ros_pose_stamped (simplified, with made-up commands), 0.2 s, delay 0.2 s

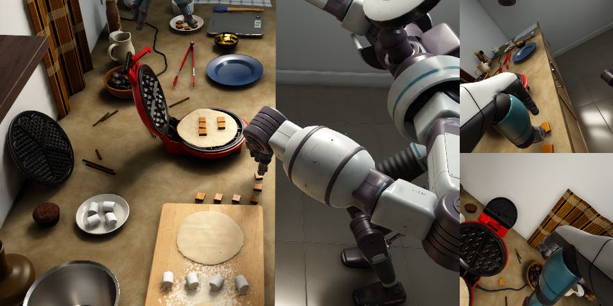R 798 -95 313, 0 0 -100, 100 0 0, 119, tips 21 -14 152, 30 130 154, 6 130 155. L 564 228 56, 1 -3 -100, -9 100 -3, 14, tips 22 -33 153, 23 -82 155, 8 -54 93. Camera 727 1212 999, -6 -74 -67, -100 9 0
right_pose: {position: {x: 0.7978, y: -0.0947, z: 0.3130}, orientation: {x: 0.707, y: 0.707, z: 0.000, w: 0.000}}
right_gripper: {position: 0.1190}
right_thumb: {thumb_x: 0.0213, thumb_y: -0.0135, thumb_z: 0.1519}
right_index: {index_x: 0.0300, index_y: 0.1295, index_z: 0.1536}
right_middle: {middle_x: 0.0057, middle_y: 0.1302, middle_z: 0.1545}
left_pose: {position: {x: 0.5645, y: 0.2278, z: 0.0559}, orientation: {x: -0.047, y: 0.999, z: -0.015, w: 0.006}}
left_gripper: {position: 0.0145}
left_thumb: {thumb_x: 0.0216, thumb_y: -0.0334, thumb_z: 0.1534}
left_index: {index_x: 0.0230, index_y: -0.0823, index_z: 0.1552}
left_middle: {middle_x: 0.0083, middle_y: -0.0543, middle_z: 0.0930}

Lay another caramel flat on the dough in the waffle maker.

right_pose: {position: {x: 0.7981, y: -0.0953, z: 0.3130}, orientation: {x: 0.707, y: 0.707, z: 0.000, w: 0.000}}
left_pose: {position: {x: 0.5630, y: 0.2305, z: 0.0429}, orientation: {x: -0.021, y: 1.000, z: -0.010, w: 0.002}}
left_gripper: {position: 0.0147}
left_thumb: {thumb_x: 0.0217, thumb_y: -0.0332, thumb_z: 0.1534}
left_index: {index_x: 0.0229, index_y: -0.0823, index_z: 0.1551}
left_middle: {middle_x: 0.0080, middle_y: -0.0543, middle_z: 0.0925}
